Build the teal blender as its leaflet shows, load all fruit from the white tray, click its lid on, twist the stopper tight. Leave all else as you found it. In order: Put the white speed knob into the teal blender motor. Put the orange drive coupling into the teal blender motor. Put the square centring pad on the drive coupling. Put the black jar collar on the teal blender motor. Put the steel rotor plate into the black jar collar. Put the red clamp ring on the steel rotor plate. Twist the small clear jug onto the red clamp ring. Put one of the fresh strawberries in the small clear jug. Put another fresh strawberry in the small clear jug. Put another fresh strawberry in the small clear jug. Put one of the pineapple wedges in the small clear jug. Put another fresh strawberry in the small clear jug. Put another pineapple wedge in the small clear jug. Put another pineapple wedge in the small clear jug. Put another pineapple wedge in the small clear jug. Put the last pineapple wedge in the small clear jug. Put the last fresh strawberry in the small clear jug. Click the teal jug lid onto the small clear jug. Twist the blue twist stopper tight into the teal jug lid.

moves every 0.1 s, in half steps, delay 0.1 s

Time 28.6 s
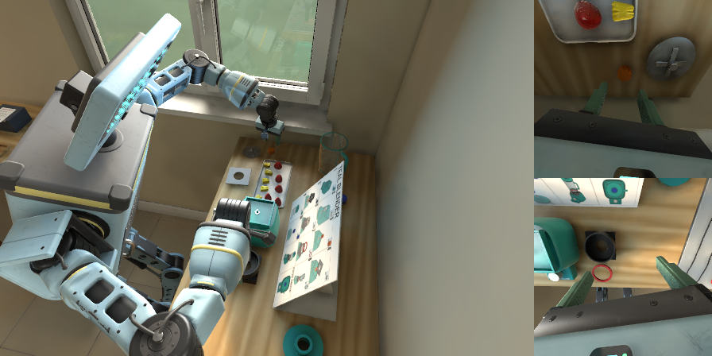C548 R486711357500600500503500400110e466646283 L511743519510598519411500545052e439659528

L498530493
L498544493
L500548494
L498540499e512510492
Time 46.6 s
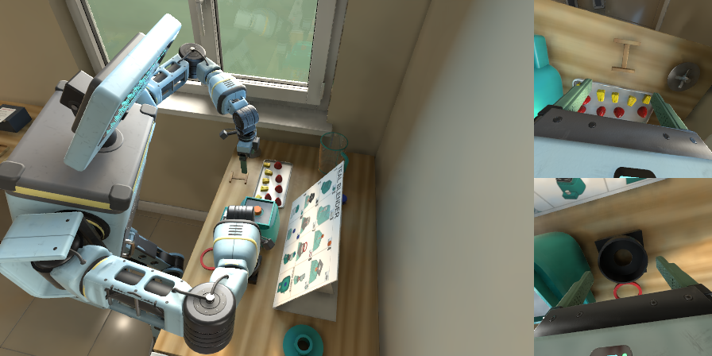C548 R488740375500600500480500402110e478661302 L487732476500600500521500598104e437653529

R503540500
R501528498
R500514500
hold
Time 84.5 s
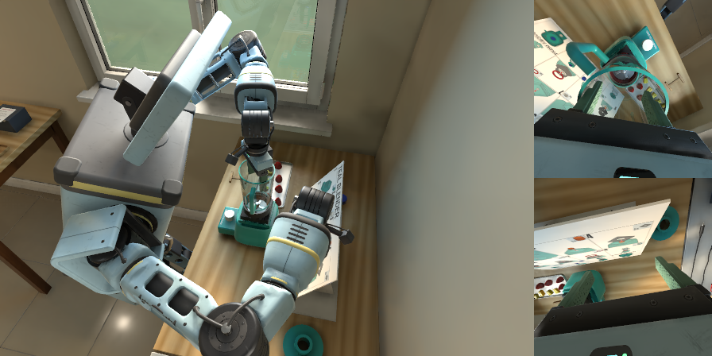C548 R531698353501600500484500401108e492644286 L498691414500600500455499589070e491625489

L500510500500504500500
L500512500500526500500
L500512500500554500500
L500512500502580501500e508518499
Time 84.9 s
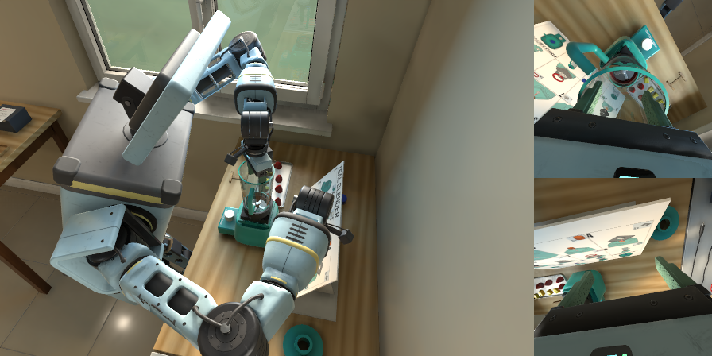C548 R531698353501600500484500401108e492644286 L498692414500600500462500592070e491626490

L498512499503600500500
L498512499503608500500
L500512500503608500500
L500512500503606500500e511524496
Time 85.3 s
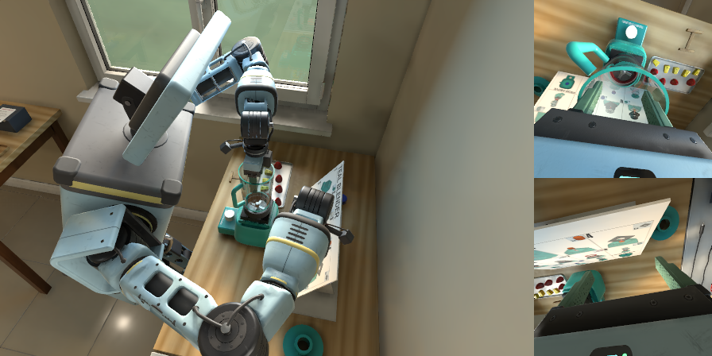C548 R531698353501600500484500401108e492644286 L498692414500600500530500595070e493631491

L500512500503606500500e508520497
L500512500503608497500e508522497
L500512500503608497500
L503512500503608497500
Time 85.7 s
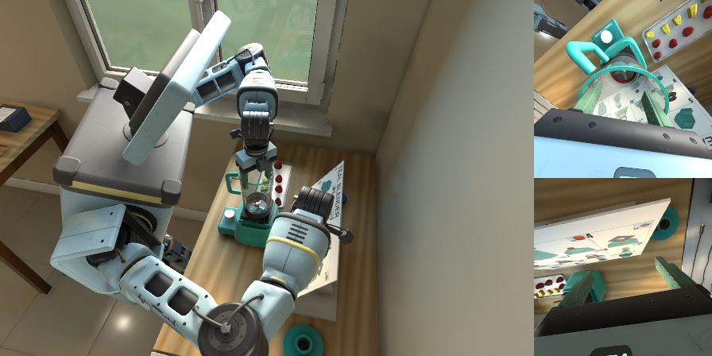C548 R531698353501600500484500401108e492643286 L497692414499600499589501545070e494636491

L503512500503608497500
L503512500503606497500e507520498
L501512498501606496500e505516497
L501512498501608496500e507524498
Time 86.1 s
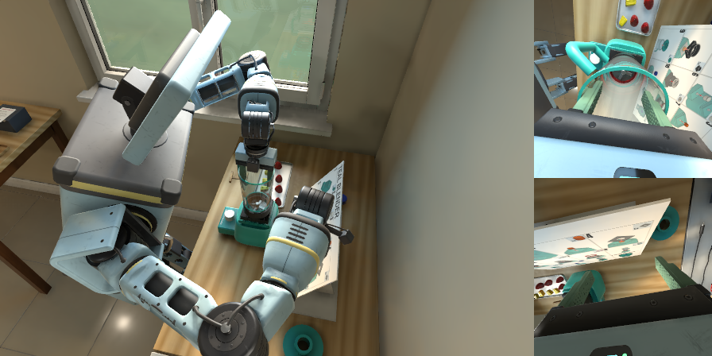C548 R531698353501600500484500401108e492643286 L497692415499600500594501466070e496641491

L501512498501608496500e507526498
L501512498500608497500e504520501
L501512498498608496500
L501512498498608496500
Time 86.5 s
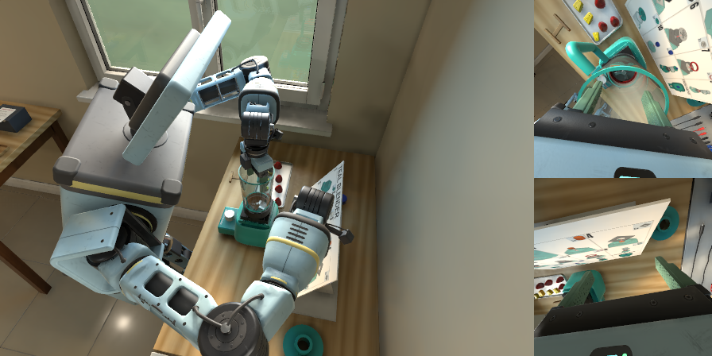C548 R531698353501600500484500401108e492643286 L497693415499600501541501409070e497645491

L503512497498608499500
L500512497498608499500e504524498
L500512497498608499500e503518500
L500512497497606500500e502520501
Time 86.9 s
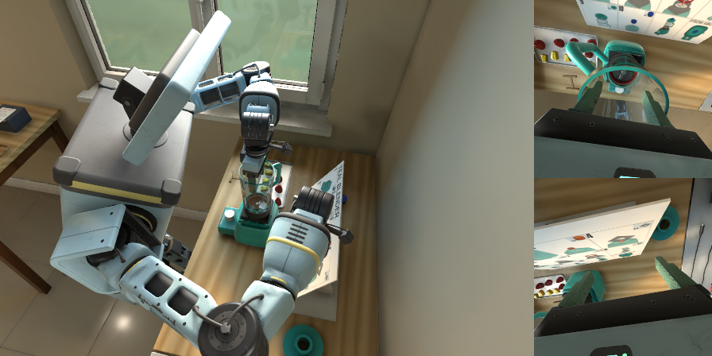C548 R531698353501600500484500401108e492643286 L498693415500600501462501407070e498649490

L500512497497604500500
L500512497498590499500
L500512497500570500500
L500512497499540502500
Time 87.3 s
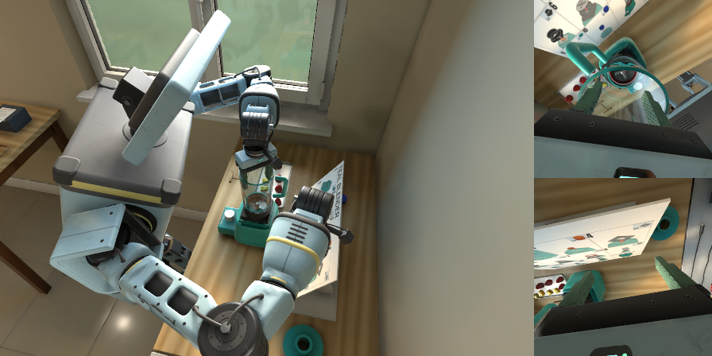C548 R531698353501600500484500401108e492643286 L498693415500600500409500458070e499652489

hold
L498510499
hold
L498510499500502500490
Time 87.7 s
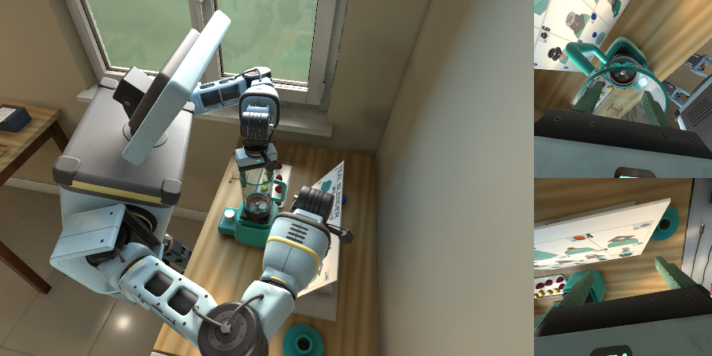C548 R531698353501600500484500401108e492643286 L498693415500600500403500474070e499653489

L498510499500502500490
L501510498499500502490
hold
L500500500500498500500
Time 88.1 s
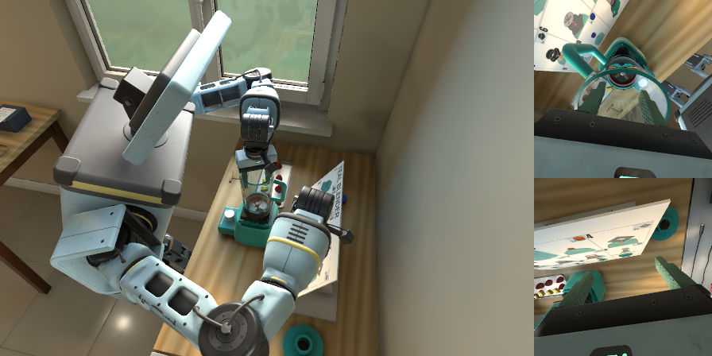C548 R531698353501600500484500401108e492643286 L498694414500600500403499475059e499654489

L500500500500478500500
L500500500500452500500
L500500500500428500500e497484503
L500500500500414500500
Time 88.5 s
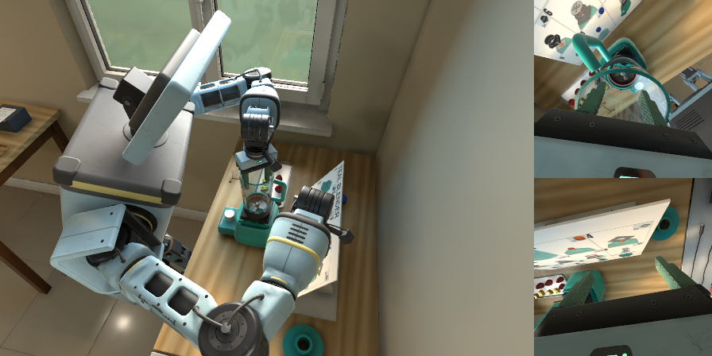C548 R531698353501600500484500401108e492643286 L498694414500600500413500451059e499653490

L500500500498408499500
L500502500500406500500e497484503
L500502500499404502500
L500500500499404502500
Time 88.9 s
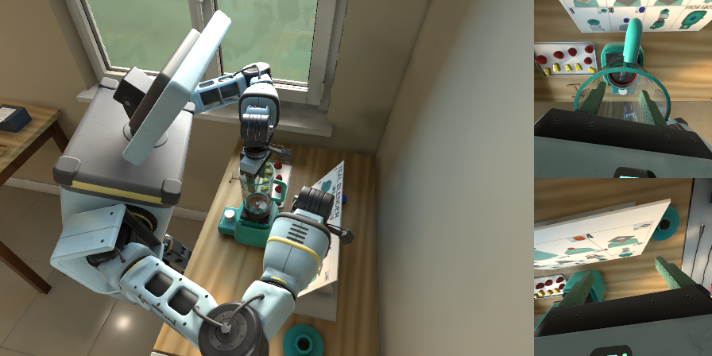C548 R531698353501600500484500401108e492643286 L498694414500600500465500406059e498650490

L500500500500406500500
L500500500500406500500e496478502
L500500500500426500500
L500500500500450500519
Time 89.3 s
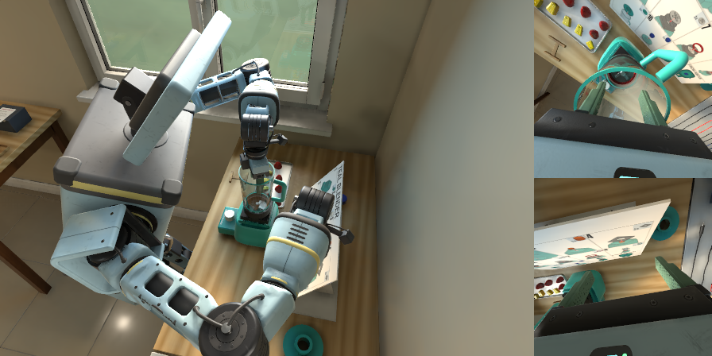C548 R531698353501600500484500401108e492643286 L498694414500600500534500406059e498646491

hold
L500500500500502500500
L500500500500528500500
L500500500500552500500
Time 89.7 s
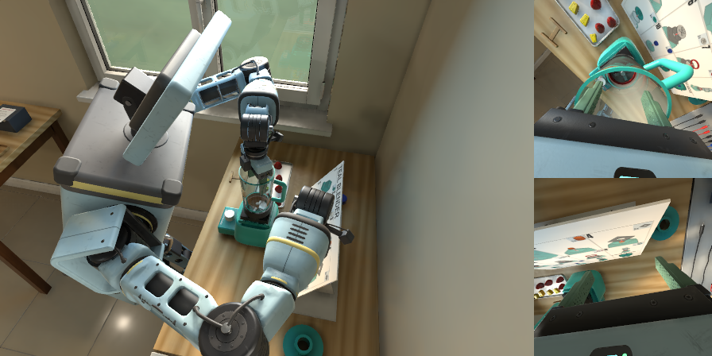C548 R531698353501600500484500401108e492643286 L498694414500600500547500411069e497645491

L500500500500568500500
L500500500500576500500
L500500500500578500500e501508498
L500500500501578498500
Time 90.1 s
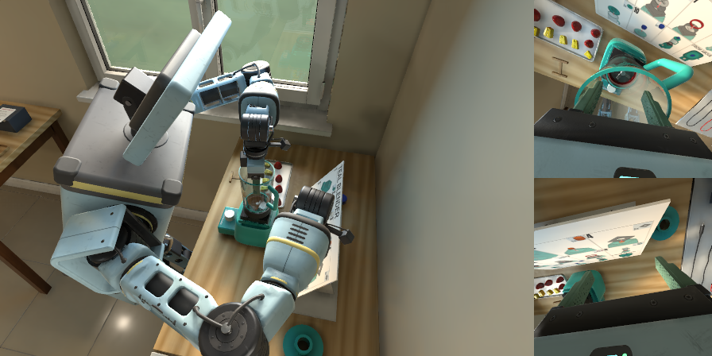C548 R531698353501600500484500401108e492643286 L498694414500600499493499400069e498649491

L500500500501578498500
L500500500501580498500
L501502498500566500500
L503502500500548500500
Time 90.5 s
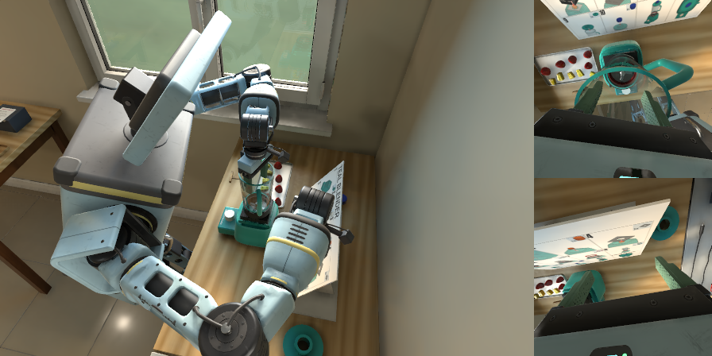C548 R531698353501600500484500401108e492643286 L497694414500600499439499421069e498651490

L500502500501540498500e500498500
L500504500501538498500
L501504498501528498500
hold
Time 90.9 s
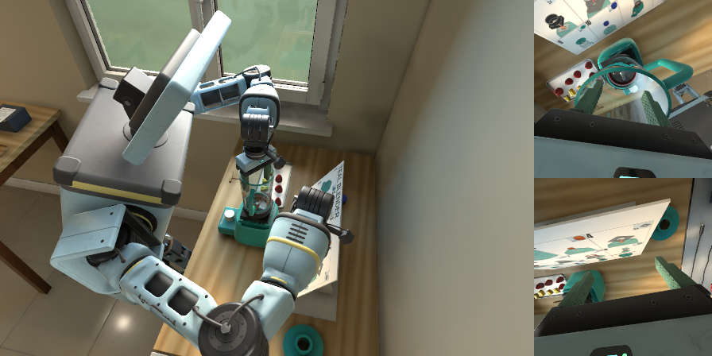C548 R531698353501600500484500401108e492643286 L497695414499600499421499439068e498652490

L500504500
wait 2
L500502500
L500500500501508498490
L500500500501508498490
L500500500500508500490
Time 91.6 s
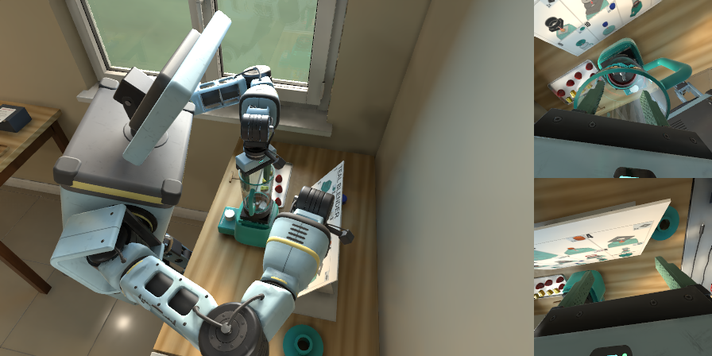C548 R531698353501600500484500401108e492643286 L498695414500600500419499441059e499652490

L500500500500504500489
hold
hold
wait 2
L500478500
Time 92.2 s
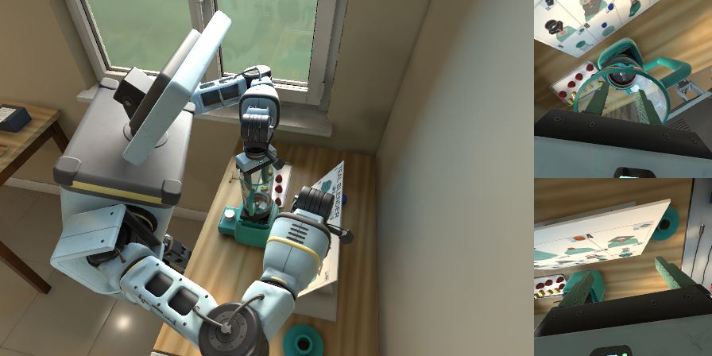C548 R531698353501600500484500401108e492643286 L498695414500600500418500443048e499652490

L500456500
L500436500e495460496
L499422502500500500495e486430501
L502416507500498500500e482428503
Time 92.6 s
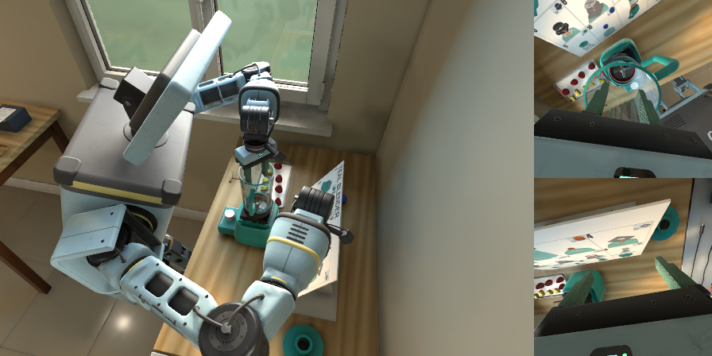C548 R531698353501600500484500401108e492644286 L498686414500600500418500443048e498647489

L507418517500494500500e482446506
L514438533500492500500e479462524
L523458549500494500500e467464541
L531488564502494501500e468486555
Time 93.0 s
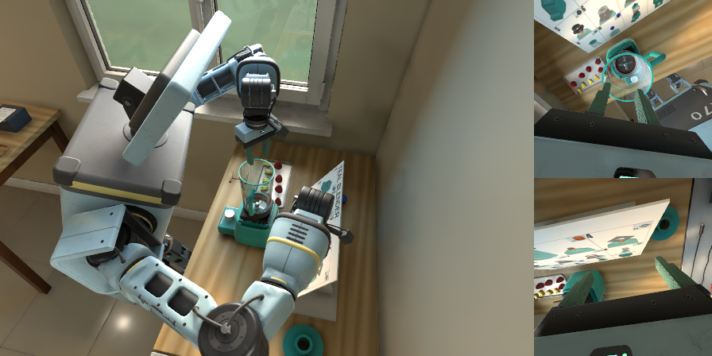C548 R531698353501600500484500401108e492643286 L499669418500600500420500440043e494634492

L535512575500492500500
L535538578500490500500
L538554575501490498500
L535572570503490500500
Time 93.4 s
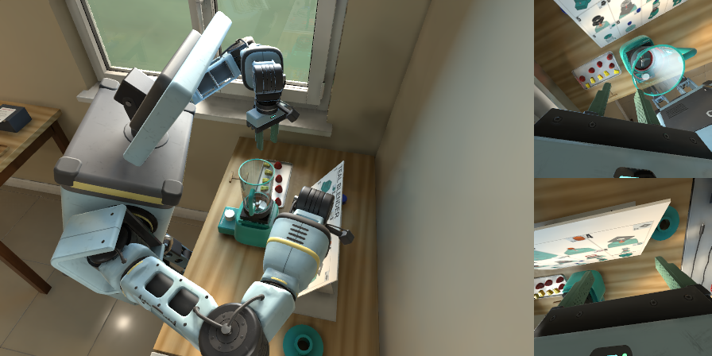C548 R531698353501600500484500401108e492644286 L506671434500600499424500435043e487636505

L528578562500490500500e474544549
L525584554500490500500e475540541
L525588548501490498500
L520594541500490500500
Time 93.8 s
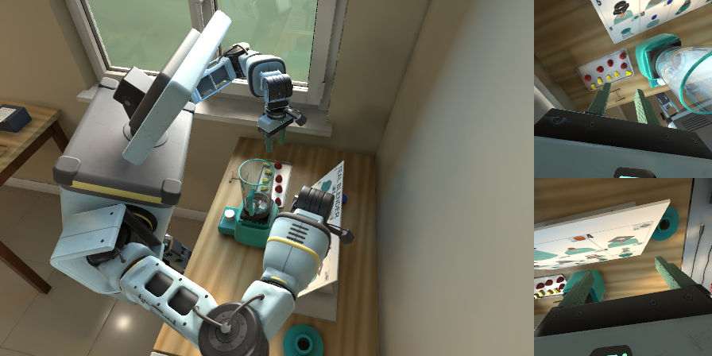C548 R531698353501600500484500401108e492643286 L513688448500600500429500429043e482646516

L517594536500490500500
L515598532500490500500
L513598525501490498500e487540515
L510602519501490498500e490538512
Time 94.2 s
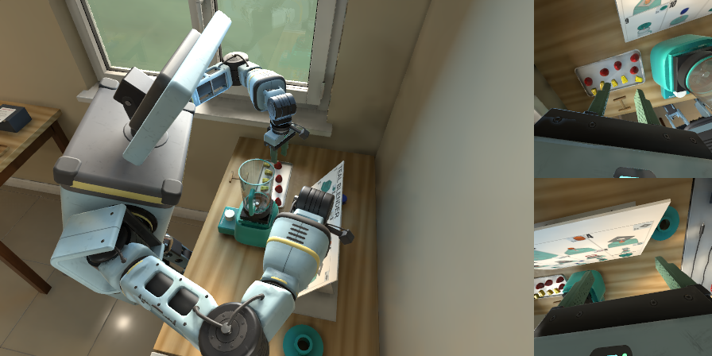C548 R531698353501600500484500401108e492643286 L517709456499600500435500424043e478658522

L510602516498490499500e492542506
L506600511498490499500e494546500
L505592507501492498500e498540496
L502574504500494500500e501530496
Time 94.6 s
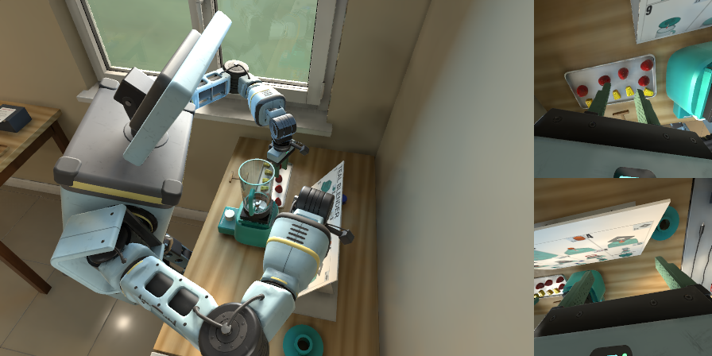C548 R531698353501600500484500401108e492643286 L518731459500600500441500420043e476667523

L500548500500496500500
L500524500
hold
hold
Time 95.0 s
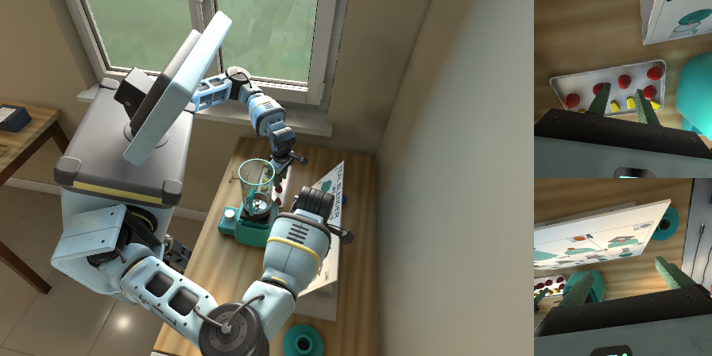C548 R531698353501600500484500401108e492644286 L519743460500600500443500418043e477672522

hold
hold
L497512500500500500496
L496528499
L496542499
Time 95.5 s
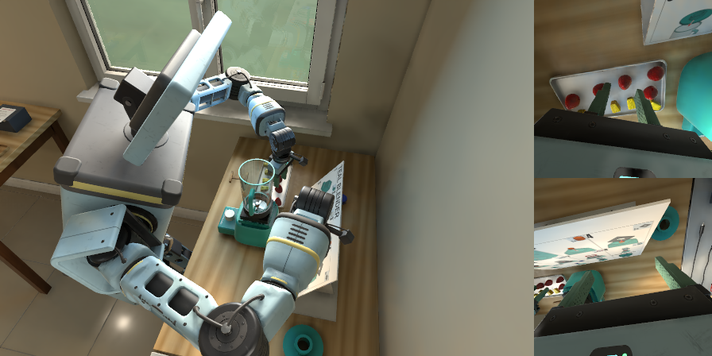C548 R531698353501600500484500401108e492644286 L518744460500600500443500418039e477672522

L497546500
L499540502
L500530500498500499497
L500518500
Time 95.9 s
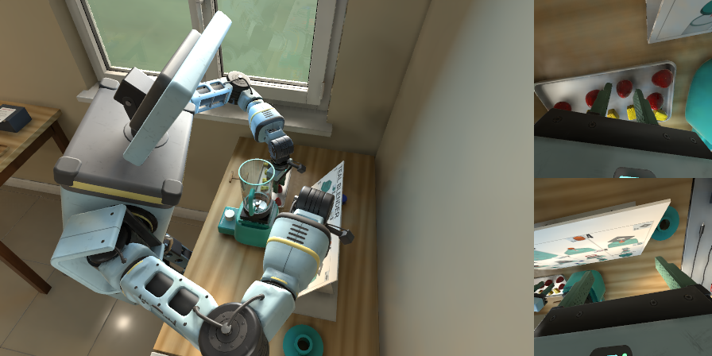C548 R531698353501600500484500401108e492644286 L518753460500600500443500418039e477677521

L500510500500500500497
hold
L500502500500500500497
hold
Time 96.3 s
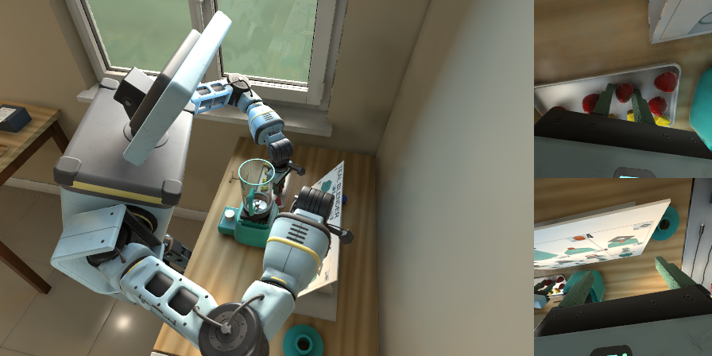C548 R531698353501600500484500401108e492644286 L518756460500600500443500418033e477678520

L500502500500500500497
hold
L502502501500500500497
hold
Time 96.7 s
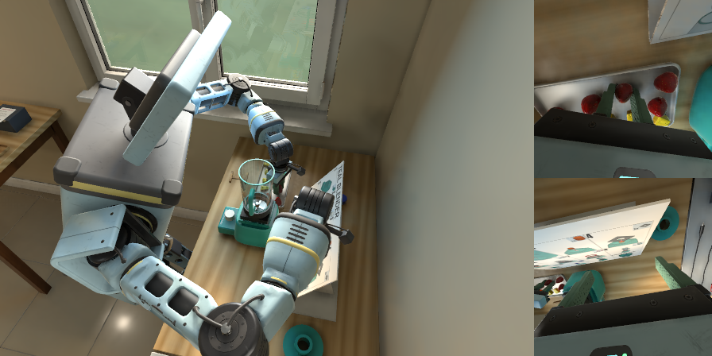C548 R531698353501600500484500401108e492644286 L518756460500600500443500418028e477678520

L502502501501500498497
L502504501
L502504501500500500497
hold
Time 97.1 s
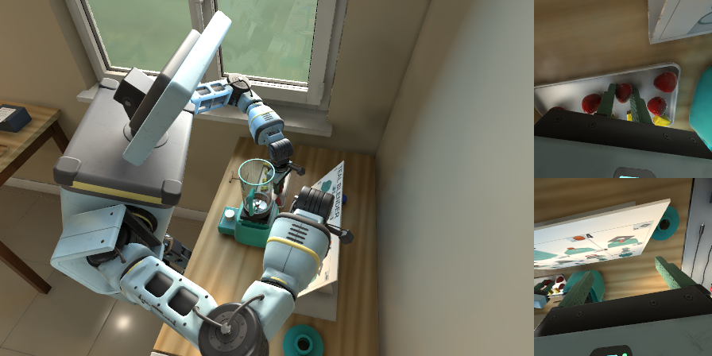C548 R531698353501600500484500401108e492644286 L518756460500600500443500418026e477678520

hold
L502482501
L502456501
L500424500501496498500
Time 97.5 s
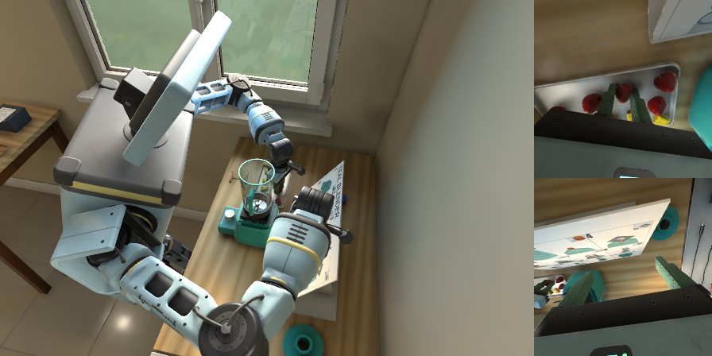C548 R531698353501600500484500401108e492644286 L518754460499600500443500418026e477678521

L498406499501494498497e499454510
L498396496500492500500e501448508
L497394495500490503500
L497394492502488501500
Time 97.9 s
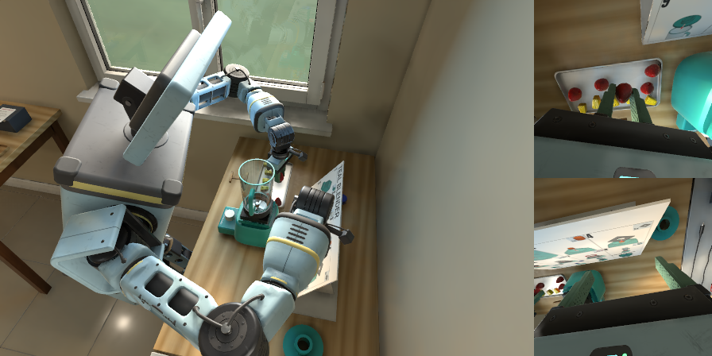C548 R531698353501600500484500401108e492644286 L518735459501600500447500415026e476668523

L494396489500488500500
L492396485500490500500
L490396481499490502500e510450488
L490398475499490502500e513446482
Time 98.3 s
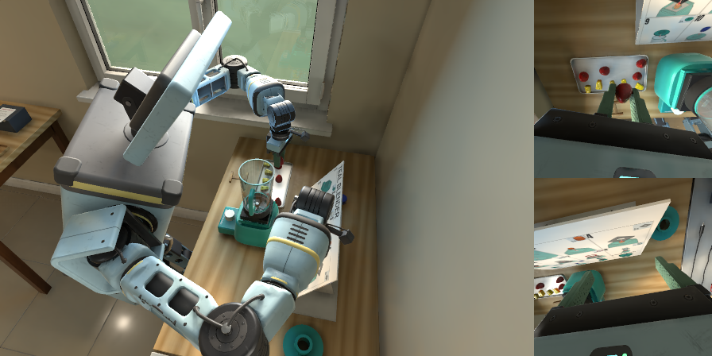C548 R531698353501600500484500401108e492644286 L517712457501600500454501411026e477659523

L488398471500490500500
L482402463502490501500
L477408456500490503500
L475414446500490500500e521444460
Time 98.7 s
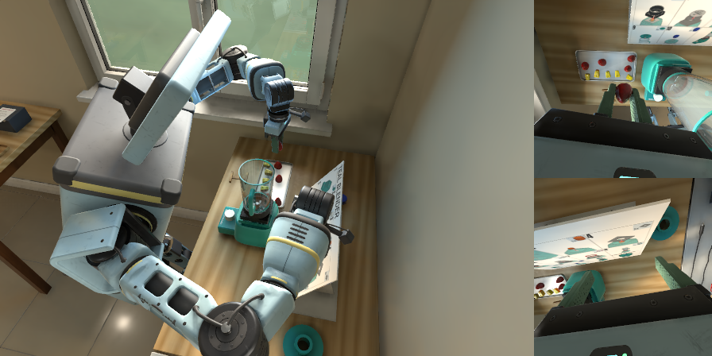C548 R531698353501600500484500401108e492643286 L514689451500600500461501408026e480648518

L470422437500488500500
L465438425500488500500
L460456415499490502500
L457482409499490502500e529464430
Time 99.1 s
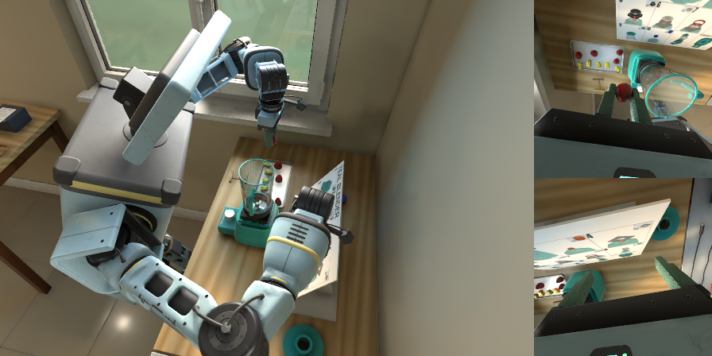C548 R531698353501600500484500401108e492643286 L507672437501600501469501405026e486637508

L460506409500490500500e529474430
L468530427500490500500e524490444
L476548448499492502500
L488572474
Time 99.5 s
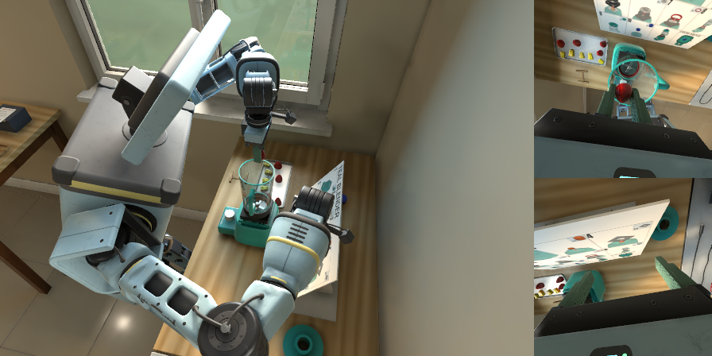C548 R531697353501600500484500401108e492643286 L499672418500600501477501403026e492631493

L497586492
L500590500498500499500
L500588500e510542504
L500568500e507532501
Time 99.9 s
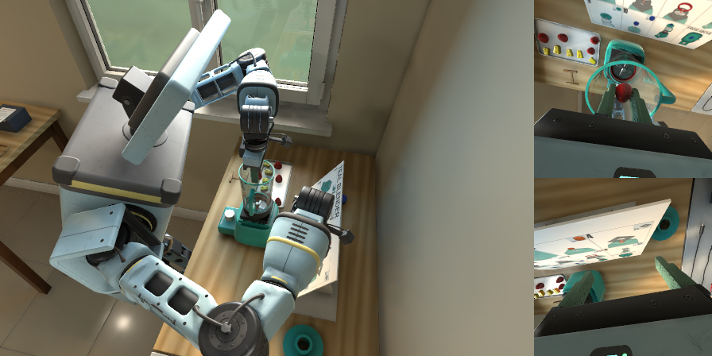C548 R531698353501600500484500401108e492643286 L497690415500600500479500402026e496640491

L500546500500500500509e504520501
L500522500e502510501
hold
hold
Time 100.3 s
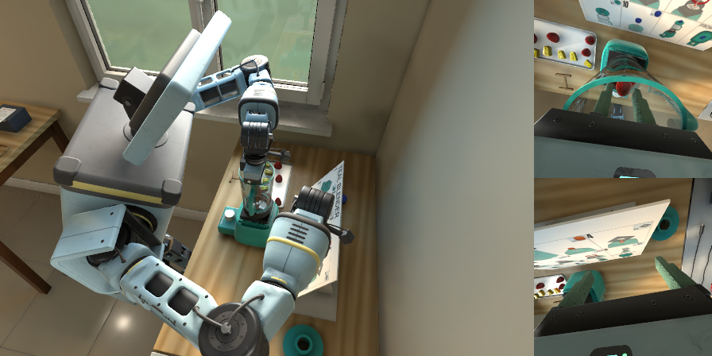C548 R531698353501600500484500401108e492643286 L497701415500600500479500402035e497645491

hold
hold
L500478500
L500452500
